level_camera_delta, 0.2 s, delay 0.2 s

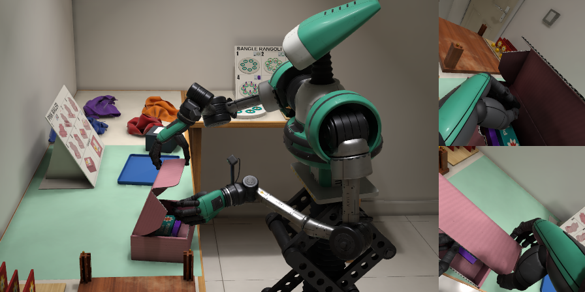R -121 676 1663, 12 99 1, -99 12 -6, 67, tips 14 5 124, 20 88 125, 4 86 125, -13 85 122, -28 87 109. L -103 766 1565, -93 26 26, 27 0 96, 0, tips 14 -41 123, 21 -50 125, 4 -54 125, -12 -56 121, -27 -53 109. Base. Camera 1688, 1 35 94, 100 -3 0

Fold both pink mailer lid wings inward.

R503507496499500499465t502528497i500484499m500493499r500495500l500495500 L500500500500500500500t502499499i500502499m500500500r500500500l499500500 B500500500
